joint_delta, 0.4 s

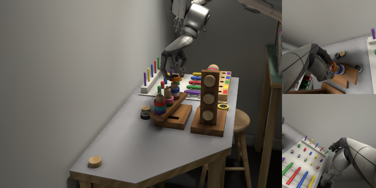R joints 50 74 -20 118 -110 92 -133, 546 -293 245, 0 0 -100, 100 0 0, 104, tips 9 -10 133, 25 112 135, 7 113 135, -11 113 131. L joints 115 27 -107 94 -90 87 -58, 550 19 146, -11 13 -98, -77 -64 0, 35, tips 14 -25 134, 26 -76 136, 7 -76 136, -11 -46 60. Torso joints 660. Base. Camera 317 1044 558, 31 -85 -42, -95 -32 -5

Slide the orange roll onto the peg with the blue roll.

L477483486504469482536485t500490499i499505499m500505499r500500500 B500500500
